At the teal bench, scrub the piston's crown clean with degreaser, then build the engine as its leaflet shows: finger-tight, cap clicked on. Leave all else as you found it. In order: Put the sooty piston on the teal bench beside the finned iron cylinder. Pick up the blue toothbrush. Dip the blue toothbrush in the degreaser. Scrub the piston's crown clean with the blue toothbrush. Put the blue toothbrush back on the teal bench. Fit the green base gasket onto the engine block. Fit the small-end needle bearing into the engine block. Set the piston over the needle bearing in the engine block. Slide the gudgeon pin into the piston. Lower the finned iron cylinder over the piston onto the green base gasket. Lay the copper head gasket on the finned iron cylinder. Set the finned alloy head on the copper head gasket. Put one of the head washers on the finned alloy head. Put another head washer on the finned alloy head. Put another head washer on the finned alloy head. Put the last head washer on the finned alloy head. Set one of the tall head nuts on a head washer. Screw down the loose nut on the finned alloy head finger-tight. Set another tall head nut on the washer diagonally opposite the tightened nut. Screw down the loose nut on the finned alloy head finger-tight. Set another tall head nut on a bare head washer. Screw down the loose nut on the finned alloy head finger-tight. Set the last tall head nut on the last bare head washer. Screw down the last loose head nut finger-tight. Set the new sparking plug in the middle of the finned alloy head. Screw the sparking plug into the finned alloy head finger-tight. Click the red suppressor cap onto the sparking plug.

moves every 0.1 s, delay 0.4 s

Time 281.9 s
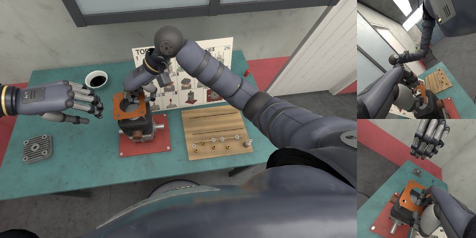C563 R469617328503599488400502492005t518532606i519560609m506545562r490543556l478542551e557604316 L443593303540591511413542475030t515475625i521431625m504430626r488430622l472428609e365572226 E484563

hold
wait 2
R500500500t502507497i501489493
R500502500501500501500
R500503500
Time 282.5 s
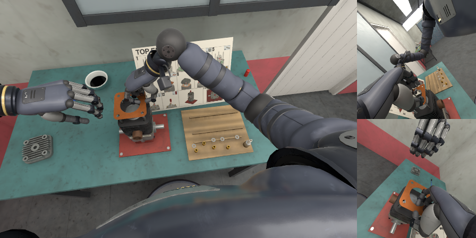C563 R469617329502599489400502494006t518532606i519560609m506545562r490543556l478542551e558605315 L443593303540591511413542475030t515475625i521431625m504430626r488430622l472428609e365572226 E484563

R500503500500500501500
R500503500
R500503500
R500503500
R501503500
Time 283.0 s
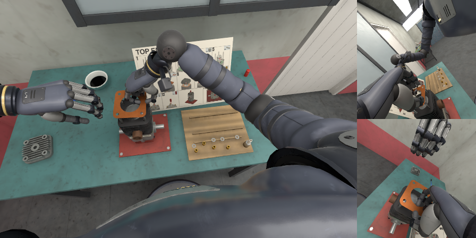C563 R469618329502600490400501494006t518532607i518560608m506545562r490543556l478542551e559606314 L443593303540591511413542475030t515475625i521431625m504430626r488430622l472428609e365572226 E484563

hold
Ri501491495
Rt500504497i501494497m500500501r500499501l500500501
Rt500503498i501495498m500499503r500499503l501499502
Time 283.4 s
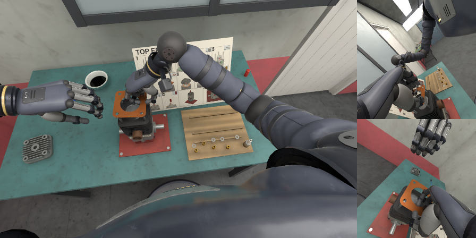C563 R469619329501599490400500494006t519531607i518560607m506545562r490543556l478542551e559606314 L443593303540591512413542476030t515475625i521431625m504430626r488430622l472428609e364572226 E484563

Rm500499504r500499503l501499503
Rm500499504r500499503l501499503
R500502500501498498500
R500501500501495496500
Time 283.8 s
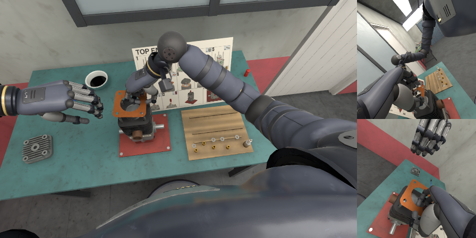C563 R469619329501599490400500494006t519531607i518560607m506545563r490543556l478542551e559606314 L443593303540591512413542475030t515475625i521431625m504430626r488430622l472428609e365572226 E484563

R499500500501494495500
R499498500501495495500
hold
R500499499500499499500
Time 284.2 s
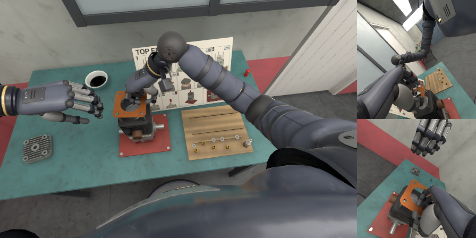C563 R469619329502600490400501493005t519531607i518560608m506543567r490542560l479540554e559606315 L443593303540591512413542475030t515475625i521431625m504430626r488430622l472428609e364572226 E484563

hold
hold
hold
R500499500500499501500
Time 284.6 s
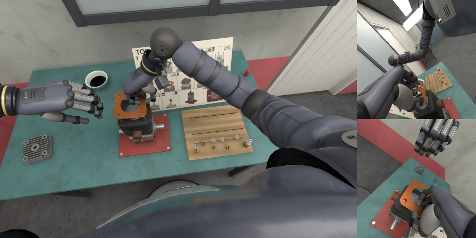C563 R469618329509599492401507487005t519531607i518560607m506543568r490542560l479540554e556603317 L443593303540591511413542475030t515475625i521431625m504430626r488430622l472428609e365572226 E484563

R500499500499498501500
R500501500
R500502500
R500503499
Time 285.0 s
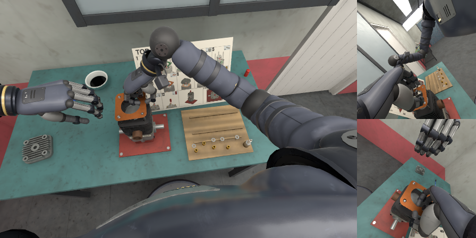C563 R469619329509599492401508486005t519531607i518560608m506543568r490542560l479540554e556603317 L443593303540591511413542475030t515475625i521431625m504430626r488430622l472428609e364572226 E484563

R500503500
hold
Rt499502498m500500501r500500501l500500501
hold
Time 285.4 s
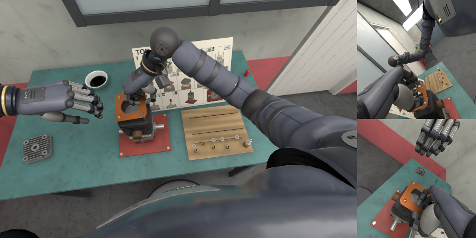C563 R469619329508599491401507484005t519532607i518560608m506543568r490542560l479540554e556603317 L443593303540591511413542475030t515475625i521431625m504430626r488430622l472428609e364572226 E484563

hold
R501501500499499502500
R501502500498499504500
R501504500497500506500
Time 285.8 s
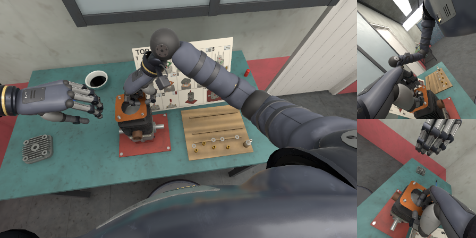C563 R469620329508599491401507485005t519532607i518560608m506543568r490542560l479540555e556604317 L443593303540591511413542475030t515475625i521431625m504430626r488430622l472428609e365572226 E484563

R501506500497500506500
R501507500
R500506500e500505494
R500504500
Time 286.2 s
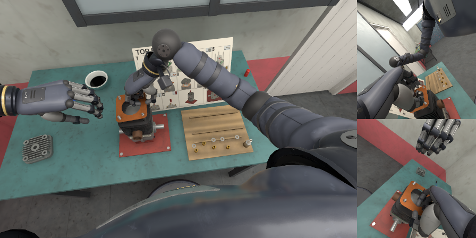C563 R469620329506599490401504484005t519532607i518560608m506543568r490542561l478540555e557604316 L443593303540591511413542475030t515475625i521431625m504430626r488430622l472428609e365572226 E484563

hold
R500499500500500501500
hold
hold
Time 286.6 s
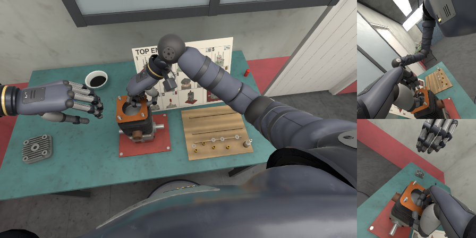C563 R469623329500599487401498484005t519532607i518560608m506543568r490542561l478540555e559607313 L443593303540591511413542475030t515475625i521431625m504430626r488430622l472428609e364572226 E484563

R500500500t499502499i501496498
Rt499501499i500499499
Rt500499500i500501500
Rt500497500i500502500
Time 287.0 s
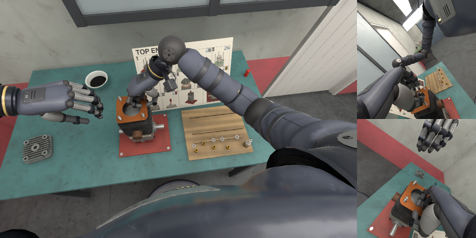C563 R469623329500599487401498484005t519532607i518560608m506543568r490542561l478540555e559607313 L443593303540591511413542475030t515475625i521431625m504430626r488430622l472428609e365572226 E484563

Rt500496501i500503500
Rt500494500i499506499
Rt499496500i499507499m500500503r500500502l500500502
Rm500500504r500498503
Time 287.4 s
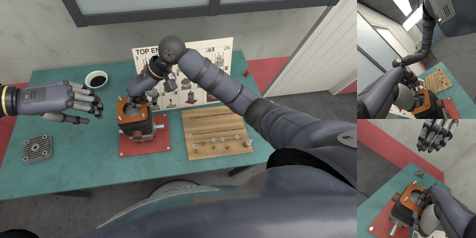C563 R469624329500599487401498484006t519531606i518561609m506543568r490542561l478540555e559607313 L443593303540591511413542475030t515475625i521431625m504430626r488430622l472428609e365572226 E484563

Ri500502500m500500504r500498503
Rt499500500m500500503r500499503l500500501
Rl500500501
hold
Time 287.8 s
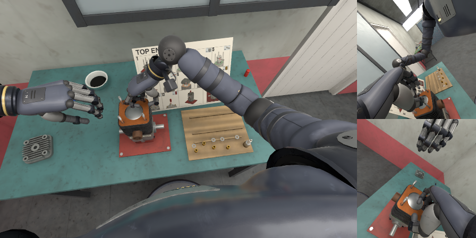C563 R469623329500599487401498484015t518525606i517568608m506543570r490541562l478540556e559607313 L443593303540591511413542475030t515475625i521431625m504430626r488430622l472428609e365572226 E484563

hold
Rl500499501 Lt500502500i500496500
Lt500516501i500480499m500489500r499496500l500499500
Rl501499501 Lt499536498i500460494m500472498r499484501l499488500
Lt500549488i500454487m500456491r500463496l497470494
Lt500543482i500464485m500455484r500450485l497459484
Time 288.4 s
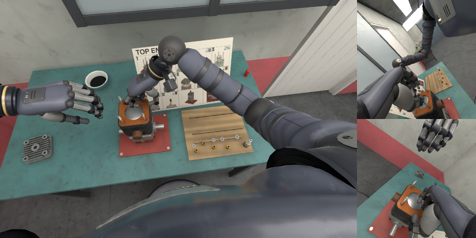C563 R469624329500599487401498484016t517525607i517569608m506543574r490540566l478540558e559607313 L443593303540591511413542475030t515476625i521431625m504430626r488430622l472428609e365572226 E484563

Lt500526484i500478487m500471487r501461485l498466480
Lt500511491m500484491l501481485
Lt501503496m500493496r500491494l501491491
Ll500494493
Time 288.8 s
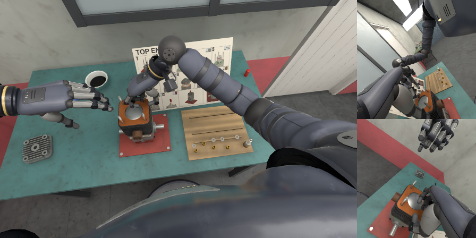C563 R469624329500599487401498484016t517525607i517569608m506543574r490540566l479539559e559607313 L443593303540591511413542475096t515519620i521386617m504393621r487402621l470406607e365572226 E484563

R500498500 L497502502500499500500t500493506i500509507m500505504r500505504l502503503
R500494500 L492506506499496501500t500490509i500510509r500505504
R500488500 L484513513497491501500i500505504m500506504r500505504l501505505
R500481500 L474521522496486502500t500498501i500503502m500505504r500504504l500501501
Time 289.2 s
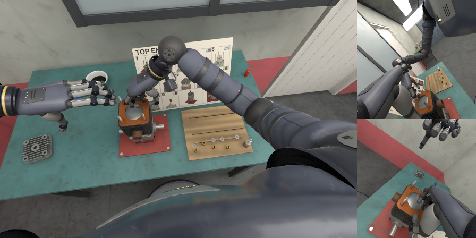C563 R469624329500599487401498484016t517525607i517569608m506543574r490540566l479539559e559607313 L443593303540591512413542475096t515536607i521371607m504370609r488371606l470378587e365572226 E484563

R505479499500500501500 L466526528496482503500i500502501m500504504r500504504
R513484497500499503500 L462528530495480503500t500500499m500503503
R527495496501499507500 L461530529495479503500t500499501
R542508494501498512500 L461530526495479503500
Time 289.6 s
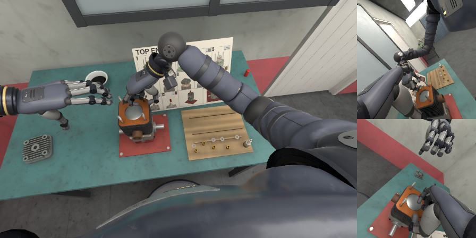C563 R469620329500599487401498484016t517525607i517569608m506543574r490540566l479539559e558607314 L438597307538592512415540466096t515527615i521379614m504376613r488376610l472384594e364571225 E484563

R552517491501497514500 L460531521495479503500t500499501
R555519490501497515500 L458532514495480504500t500501499i500501501m500501500
R554520491501497515500e557503450 L455533508495480504500t500494503i500505503m500503501
R552520492501497514500e550498449 L453534504495479503500t500499500i500499500m500500499
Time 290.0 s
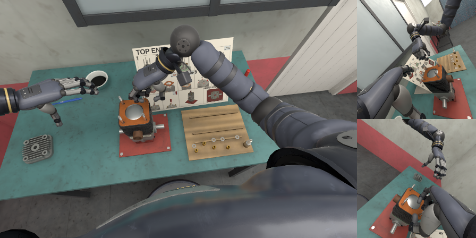C563 R477615327492599488402490482016t517525607i517569608m506543574r490540566l479539559e565606313 L422610319530594515427533440096t515527614i521381615m504380617r488379613l472384593e365572224 E484563

R546518492500497512500 L453535503495479503500i500498499m500499500
R535514494500498509500 L454535503495479503500
R521509497500499506500 L454534502495479503500
R509504500 L454534500494480504500
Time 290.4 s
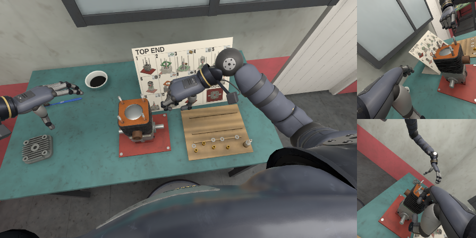C563 R499623324471595489407469478016t517525607i517569608m506543574r490540566l479539559e590609294 L402623325522596515448525419096t515524616i521383617m504382617r488379613l472384593e365572223 E484563

L454534496494480504500t500501500e500501502
L455532490495479503500
L456531483495479503500
R500500499 L458531477495480504500
